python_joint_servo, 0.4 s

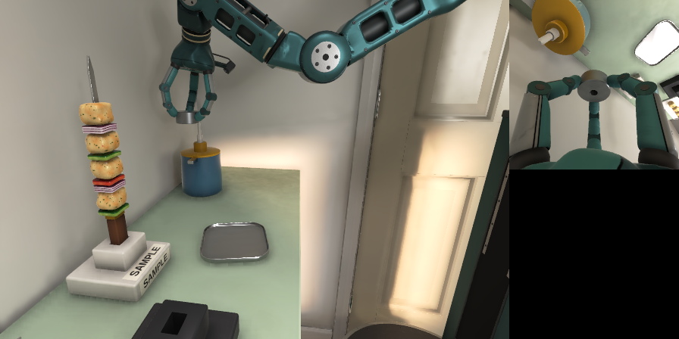R joints -10 51 74 -37 -106 -109, 654 46 231, 17 11 -98, -28 96 6, 44, tips 0 -30 152, 26 15 152, -26 15 152. Torso joints 710. Camera 381 635 294, 18 -93 -30, -98 -19 0
arm.servo_j([-0.170, 0.897, 1.289, -0.644, -1.853, -1.906])
arm.gripper.move(0.044)
arm.move_thumb(0.000, -0.030, 0.152)
arm.move_index(0.026, 0.015, 0.152)
arm.move_middle(-0.026, 0.015, 0.152)
torso.move(0.710)

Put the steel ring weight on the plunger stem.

arm.servo_j([-0.032, 0.938, 1.237, -0.648, -1.848, -1.887])
arm.gripper.move(0.029)
arm.move_thumb(0.000, 0.000, 0.137)
arm.move_index(-0.010, -0.005, 0.129)
arm.move_middle(0.012, -0.007, 0.127)
